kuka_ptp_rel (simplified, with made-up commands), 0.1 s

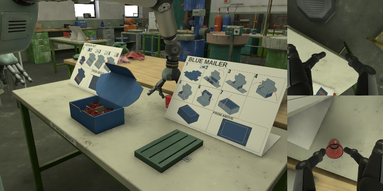R joints 88 40 -126 55 -57 21 15, 614 -444 840, 0 4 -100, -10 99 4, 47, tips 0 -34 145, 23 102 130, 0 31 147, -23 100 131. L joints 99 61 -118 130 -71 -9 64, 380 282 924, 1 -1 -100, 3 100 -1, 51, tips 0 36 144, 23 -101 131, 0 -33 146, -23 -99 132. Torso joints 795. Base. Camera -444 -615 1220, 91 26 -33, 28 -96 -1

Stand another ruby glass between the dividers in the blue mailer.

R: GRIP(28.5)
R: SET_thumb({thumb_x 0.0, thumb_y 1.2, thumb_z 0.0})
R: SET_middle({middle_x 0.0, middle_y -1.4, middle_z 0.0})
L: GRIP(51.2)
